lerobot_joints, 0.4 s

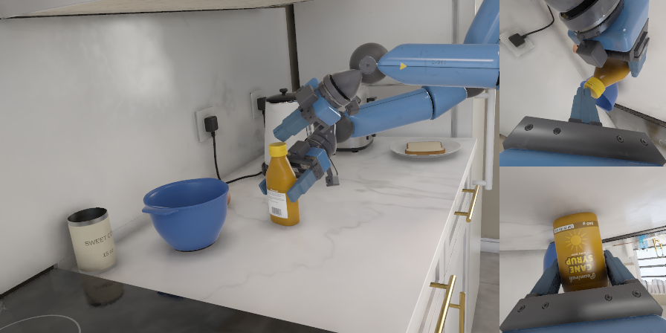R joints 11 21 61 60 -39 -71, 728 -224 75, 82 38 -42, -42 91 0, 75. L joints -35 41 55 -1 -41 44, 708 -229 196, 67 -47 -57, 10 82 -56, 0. Torso joints 817. Camera 1008 679 408, -23 -93 -28, -96 27 -11
{"right_j1.pos": 11.5, "right_j2.pos": 21.0, "right_j3.pos": 60.9, "right_j4.pos": 59.8, "right_j5.pos": -38.7, "right_j6.pos": -70.7, "right_grip.pos": 80, "left_j1.pos": -35.5, "left_j2.pos": 41.3, "left_j3.pos": 54.7, "left_j4.pos": -0.9, "left_j5.pos": -41.0, "left_j6.pos": 43.9, "left_grip.pos": 0, "t1.pos": 816.8}

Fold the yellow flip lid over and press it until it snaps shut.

{"right_j1.pos": 11.5, "right_j2.pos": 21.1, "right_j3.pos": 60.8, "right_j4.pos": 59.8, "right_j5.pos": -38.7, "right_j6.pos": -70.7, "right_grip.pos": 74, "left_j1.pos": -35.4, "left_j2.pos": 41.8, "left_j3.pos": 59.7, "left_j4.pos": -0.8, "left_j5.pos": -46.5, "left_j6.pos": 43.8, "left_grip.pos": 5, "t1.pos": 816.8}
